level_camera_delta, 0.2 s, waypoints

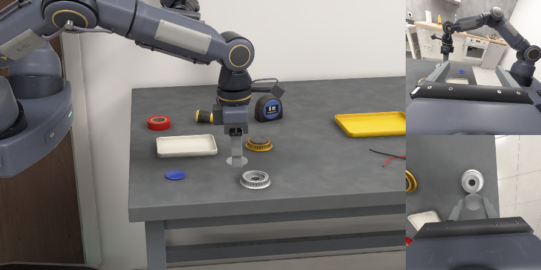R 63 502 1080, 4 100 0, -3 0 -100, 44. L -78 314 1426, -10 7 -99, -99 -15 8, 110. Camera 564, -1 39 92, 100 1 0

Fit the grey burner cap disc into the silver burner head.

R533506498499500497495 L500500500
